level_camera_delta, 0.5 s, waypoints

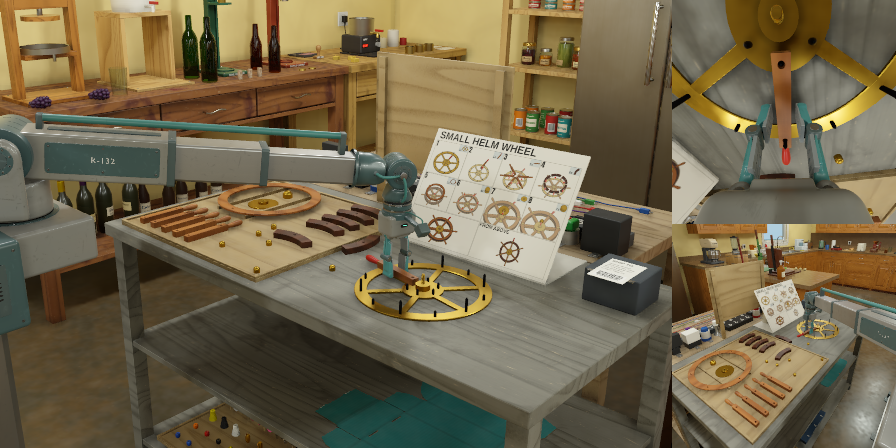R 133 682 1624, 0 100 0, -83 0 -56, 30. Camera 703, 0 33 94, 100 0 0

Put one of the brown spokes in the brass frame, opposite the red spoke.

R478453512500500500500
